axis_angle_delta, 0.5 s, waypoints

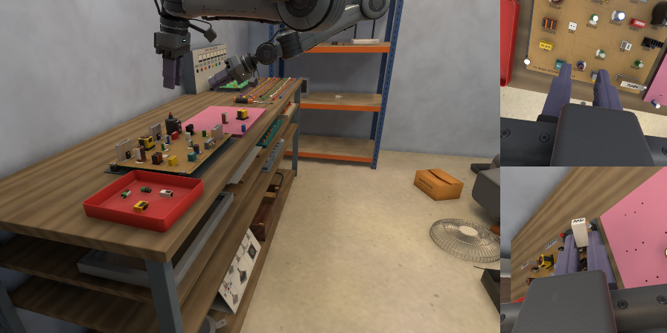R 349 -77 936, 81 36 -46, 3 -82 -57, 13. L 288 200 990, 21 1 -98, 27 -96 4, 28. Base. Camera -276 832 1127, 43 -80 -43, -89 -46 -3

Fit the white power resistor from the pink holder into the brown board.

right position: 2.4 2.1 0.8; rotation: -0.51 -0.83 0.21 43.6; gripper: 0.0
left position: 5.2 -13.9 1.8; rotation: -0.85 -0.44 0.28 9.3
base: 0.0 0.0 0.0
